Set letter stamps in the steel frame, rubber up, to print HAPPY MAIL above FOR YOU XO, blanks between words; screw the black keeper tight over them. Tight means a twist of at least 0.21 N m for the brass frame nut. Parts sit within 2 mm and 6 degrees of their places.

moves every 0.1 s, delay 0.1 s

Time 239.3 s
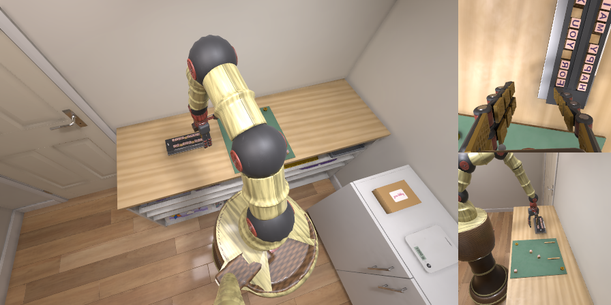C561 R474732395499600501448499586057e499573345

R562499467500484499500
R563499467500484500500
R562499467499485499500
R561499468499487499500
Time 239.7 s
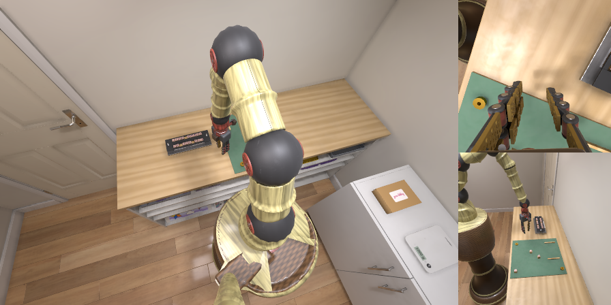C561 R499732382499600501430499572037e512567342

R554504472500488499500
R546509476500488499500
R530516483499487499500
R516519491499487499500
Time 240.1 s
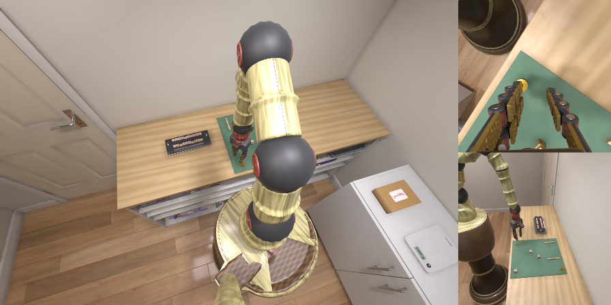C561 R520734371499600501418499558037e525565341

R505518497500491499500
R501512499
R500504499
hold
